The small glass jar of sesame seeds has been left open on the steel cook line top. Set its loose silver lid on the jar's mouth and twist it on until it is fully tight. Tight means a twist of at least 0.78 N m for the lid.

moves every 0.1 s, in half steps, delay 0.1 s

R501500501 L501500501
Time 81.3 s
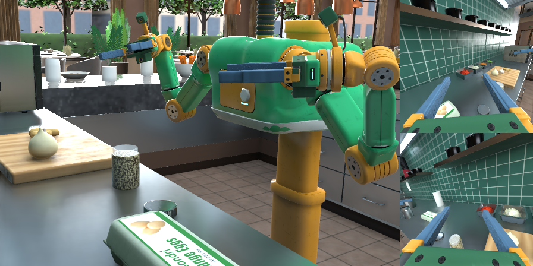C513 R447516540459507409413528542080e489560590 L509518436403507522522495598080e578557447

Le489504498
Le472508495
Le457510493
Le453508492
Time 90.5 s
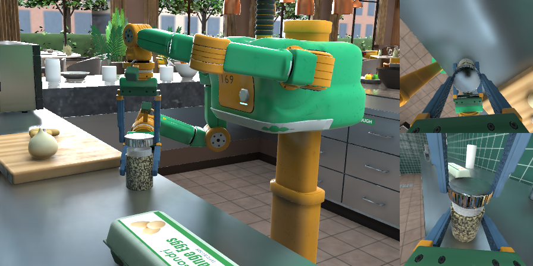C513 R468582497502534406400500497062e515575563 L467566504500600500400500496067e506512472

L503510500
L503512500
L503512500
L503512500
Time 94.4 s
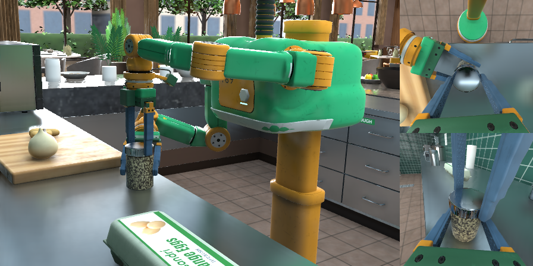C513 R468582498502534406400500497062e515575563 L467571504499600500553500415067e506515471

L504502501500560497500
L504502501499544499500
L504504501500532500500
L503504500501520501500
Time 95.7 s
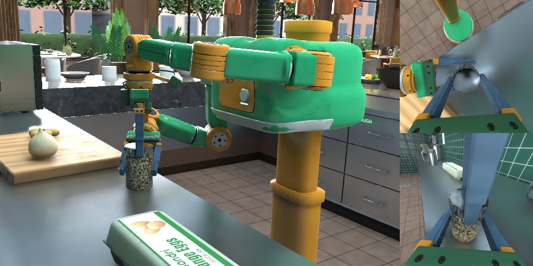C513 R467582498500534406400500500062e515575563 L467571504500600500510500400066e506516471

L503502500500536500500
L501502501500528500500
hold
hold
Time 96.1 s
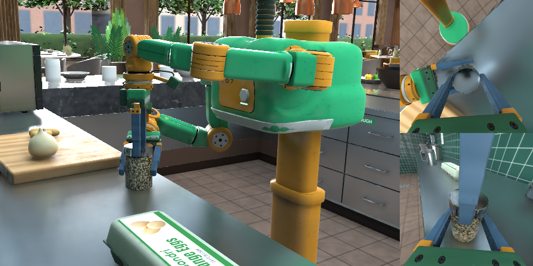C513 R467582498499534406400500501062e516575563 L467571504500600499494499400066e506516471

R503500500500500500500 L503500500500500500500
hold
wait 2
R503500500500500500518 L503500500500500500515
hold
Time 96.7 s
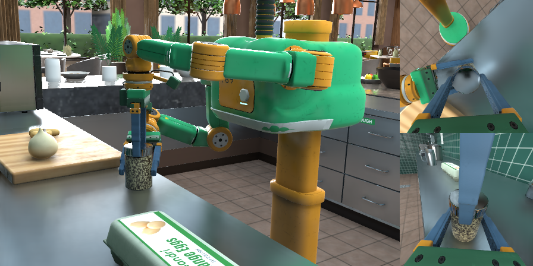C513 R467582498499534406400500501062e516575563 L467571504500600499494499400067e506516472

hold
hold
hold
hold
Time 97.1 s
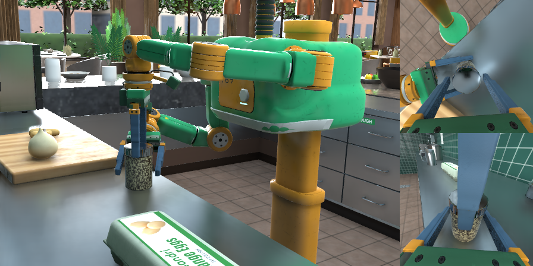C513 R467582498499534406400500501080e516575563 L467571504500600499494499400080e506516472

hold
R504496507500494503500 L504490498501506501500
R506490520500492503500 L506476500501508501500
R507482537 L506462500502506510500
R505474554500498500500 L503452500506502522500
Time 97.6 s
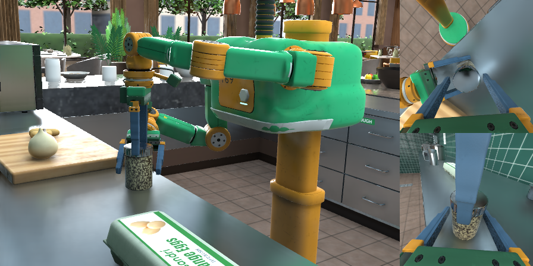C513 R467581500501535406400499498080e515574565 L467569504500600500491500400080e506515471

R502470562506498500500 L506446497510500534500
R502470562513498501500 L508446497513500539500
R502468559517500502500e474484558 L511448497511500541500
R502468557518500501500e471476566 L514452497513500539500
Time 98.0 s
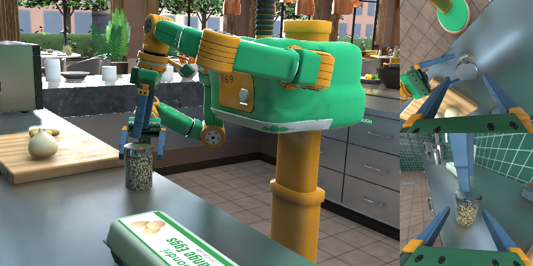C513 R467576512502539408400500497080e512573573 L468558504478597506489504401080e510510460

R503472547514500499500e474474560 L514460497510500531500
R503480532511500500500e482478543 L511472497508500521500
R502488515e488486524 L508486497503500511500
R502494504
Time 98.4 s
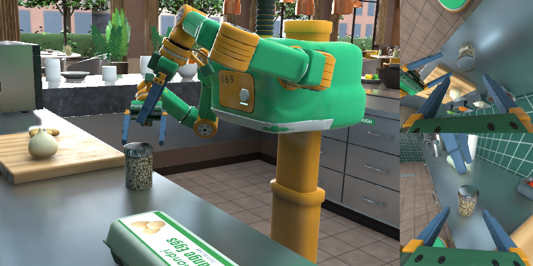C513 R467570522502549413400500498080e508569584 L471550504456589512488508401080e516508451

hold
R503500500 L503500500
hold
hold
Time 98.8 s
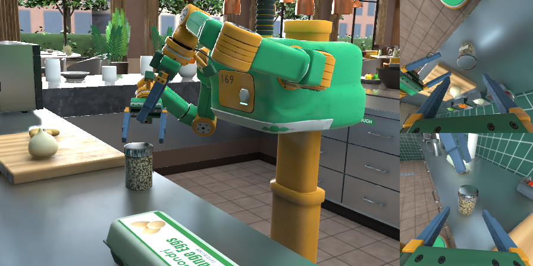C513 R467569523502549413400500498080e507568586 L471550503455588513488508401080e516508450

hold
hold
hold
hold
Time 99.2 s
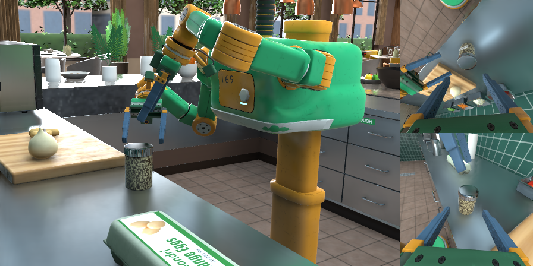C513 R467569523502549413400500498080e507568586 L471549504455588513488508401080e516508450

hold
hold
hold
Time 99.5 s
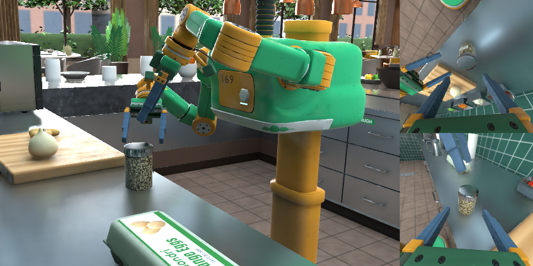C513 R467569523502549413400500498080e507568586 L471550504455588513488508401080e516508450

hold
hold
hold
hold
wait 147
done
